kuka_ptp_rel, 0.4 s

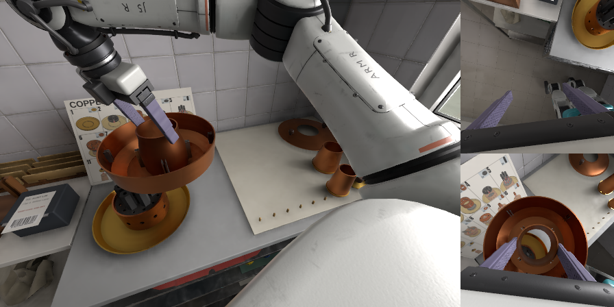R joints 119 15 -104 73 -78 104 -56, 532 -148 1134, 10 -32 -94, -94 -33 1, 98. L joints -12 125 34 121 -52 87 -136, 332 290 1129, 0 0 -100, 0 -100 0, 128. Torso joints 389. Base. Head -40 40. Camera 137 -55 1367, 59 -49 -64, -64 -77 0

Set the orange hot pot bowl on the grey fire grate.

R: PTP_REL {A1 -3.33, A2 -16.18, A3 -0.20, A4 -18.66, A5 0.25, A6 0.25, A7 -2.20}
R: GRIP(87.6)
L: PTP_REL {A1 0.02, A2 0.09, A3 0.07, A4 0.06, A5 0.06, A6 -0.03, A7 0.10}
